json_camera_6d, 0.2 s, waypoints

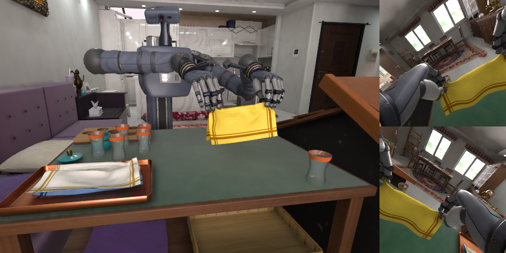R 73 -58 609, 29 95 -11, 30 -20 -93, 0, tips 16 46 121, 21 58 125, 4 53 123, -12 52 122, -28 55 109. L 244 -71 668, 1 98 -19, -30 19 94, 0, tips 16 -44 122, 21 -57 126, 4 -54 124, -12 -50 121, -27 -53 109. Base. Camera 286, 0 -97 -26
{"right": {"position": [0.073, -0.058, 0.609], "rotation": [0.909, -0.233, 0.346, 0.304, -0.199, -0.932], "gripper": 0.000, "thumb": [0.016, 0.046, 0.121], "index": [0.021, 0.058, 0.125], "middle": [0.004, 0.053, 0.123], "ring": [-0.012, 0.052, 0.122], "little": [-0.028, 0.055, 0.109]}, "left": {"position": [0.244, -0.071, 0.668], "rotation": [-0.954, -0.044, -0.295, -0.298, 0.187, 0.936], "gripper": 0.000, "thumb": [0.016, -0.044, 0.122], "index": [0.021, -0.057, 0.126], "middle": [0.004, -0.054, 0.124], "ring": [-0.012, -0.050, 0.121], "little": [-0.027, -0.053, 0.109]}, "base": [0.000, 0.000, 0.000]}

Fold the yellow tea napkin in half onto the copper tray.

{"right": {"position": [0.069, -0.058, 0.607], "rotation": [0.912, -0.235, 0.335, 0.297, -0.185, -0.937], "gripper": 0.000, "thumb": [0.017, 0.056, 0.116], "index": [0.020, 0.047, 0.121], "middle": [0.004, 0.053, 0.122], "ring": [-0.012, 0.054, 0.122], "little": [-0.028, 0.054, 0.109]}, "left": {"position": [0.241, -0.070, 0.666], "rotation": [-0.956, -0.042, -0.290, -0.293, 0.181, 0.939], "gripper": 0.000, "thumb": [0.017, -0.057, 0.117], "index": [0.020, -0.045, 0.121], "middle": [0.004, -0.052, 0.123], "ring": [-0.012, -0.051, 0.121], "little": [-0.027, -0.053, 0.109]}, "base": [0.000, 0.000, -0.168]}
